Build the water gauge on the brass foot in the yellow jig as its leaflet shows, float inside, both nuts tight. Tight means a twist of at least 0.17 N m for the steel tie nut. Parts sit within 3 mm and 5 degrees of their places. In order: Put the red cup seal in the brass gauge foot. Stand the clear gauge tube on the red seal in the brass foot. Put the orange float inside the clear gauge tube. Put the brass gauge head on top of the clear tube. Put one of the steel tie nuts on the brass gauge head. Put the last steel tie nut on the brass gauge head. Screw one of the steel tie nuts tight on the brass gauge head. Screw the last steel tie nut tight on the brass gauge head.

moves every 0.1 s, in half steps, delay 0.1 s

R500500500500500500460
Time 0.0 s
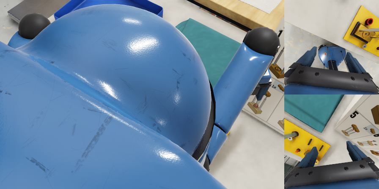C556 R565698381502600505600498508094e518656314 L443699394511599504591491460094e399664325

R497500500500494500460
R492500503500486500460
R483502509499470499500
R475504515499454499460
R468506516499440499472
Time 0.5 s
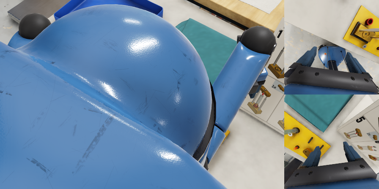C556 R562699382501600505597497525067e518656314 L443699394511599504591491460094e399664325

R464506518499432499500
R462506519497430500500
R462506519497428500500
R462508519500428500500
R462508519500430500500
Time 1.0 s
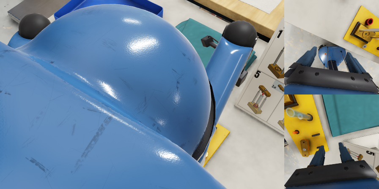C556 R552701388499600503561498579046e515656316 L443699394511599504591491460094e399664325

R461506518500428500500
R462506516500428500500
R462508516500428500500
R462508519499428501500
R462506516499430501500
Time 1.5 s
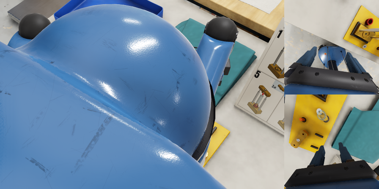C556 R542703393498600502497498600046e512655318 L443699394511599504591491460094e399664325

R462506516501430501500
R464506515501428501500
R464506515501428501500
R462508514501428501500
R462508514501428501500
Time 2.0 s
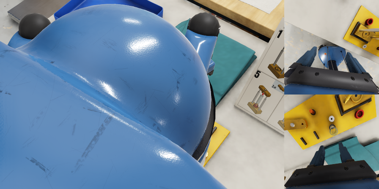C556 R531705397496600500435497576046e509655321 L443699394511599504591491460094e399664325

R464508515500428503500
R465508513500430503500
R463506512501430501500
R463506512503428503500
R463508512502428504500
